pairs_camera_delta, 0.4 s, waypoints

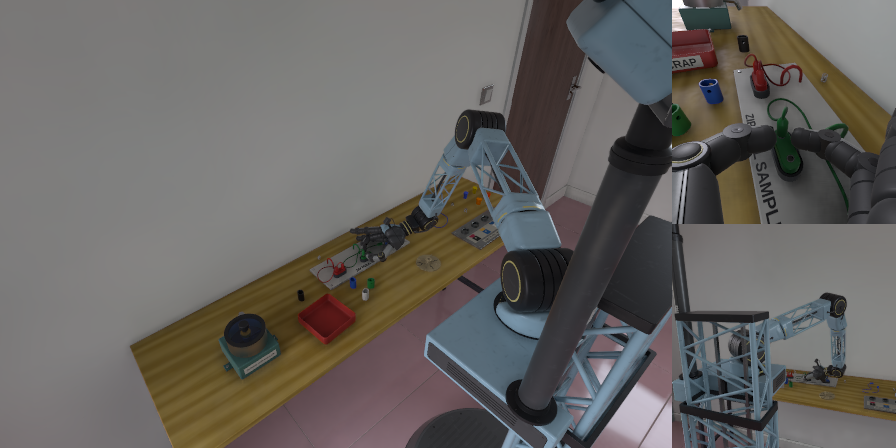R 113 116 1552, -86 52 2, -31 -55 78, 14, tips 0 -20 158, 30 118 163, 0 17 160, -30 125 156. Base. Camera 1051, -5 -81 -59

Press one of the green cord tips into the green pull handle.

position x=-3 y=-9 z=-8 rotation rx=+7.7 ry=+7.6 rz=-12.9 grip=-1 thumb thumb_x=+0 thumb_y=+0 thumb_z=+1 index index_x=+0 index_y=+8 index_z=-7 middle middle_x=+0 middle_y=+0 middle_z=+1 ring ring_x=+0 ring_y=-1 ring_z=+1 | base forward=+0 left=+0 turn_left=+0.0
